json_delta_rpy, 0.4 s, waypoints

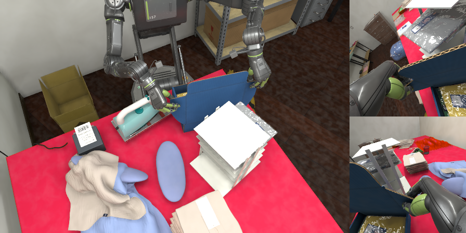R 650 -53 240, 13 72 -68, 98 -21 -4, 0, tips 15 37 124, 22 50 125, 4 51 125, -13 51 122, -27 49 110. L 650 288 274, -6 -4 -100, -95 -31 7, 0, tips 15 -36 124, 21 -49 125, 4 -51 125, -13 -51 123, -28 -49 109. Base. Camera 1316 -208 1309, -49 11 -86, 24 97 -1

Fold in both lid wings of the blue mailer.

{"right": {"position": {"x": -27.4, "y": 9.2, "z": -2.8}, "rotation": {"roll": 2.4, "pitch": -2.0, "yaw": -17.8}, "thumb": {"thumb_x": 2.3, "thumb_y": 19.0, "thumb_z": -7.3}, "index": {"index_x": -1.8, "index_y": -9.6, "index_z": -4.6}, "middle": {"middle_x": 0.4, "middle_y": -4.1, "middle_z": -1.8}, "ring": {"ring_x": 1.1, "ring_y": -5.1, "ring_z": -2.2}, "little": {"little_x": 0.1, "little_y": 0.0, "little_z": 0.0}}, "left": {"position": {"x": -20.6, "y": -6.0, "z": -3.2}, "rotation": {"roll": -3.0, "pitch": -0.7, "yaw": 19.3}, "thumb": {"thumb_x": 2.6, "thumb_y": -18.2, "thumb_z": -6.8}, "index": {"index_x": -1.0, "index_y": 9.1, "index_z": -3.0}, "middle": {"middle_x": 0.4, "middle_y": 3.4, "middle_z": -1.9}, "ring": {"ring_x": 2.0, "ring_y": 6.8, "ring_z": -2.9}}, "base": {"forward": 0.1, "left": 0.0, "turn_left": 0.0}}
